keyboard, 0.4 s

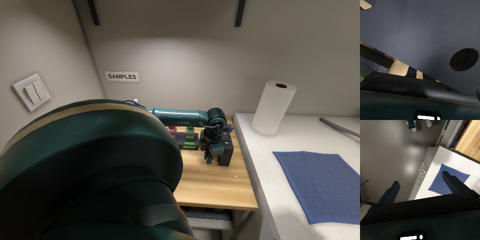R 378 180 4, 0 100 0, -50 0 87, 110. L 117 527 417, -1 100 0, 28 1 -96, 14. Base. Head 60 38. Camera 1419, 0 61 79, 100 0 0

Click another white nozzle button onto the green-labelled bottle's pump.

L> a6 r55 w8 q3 x14
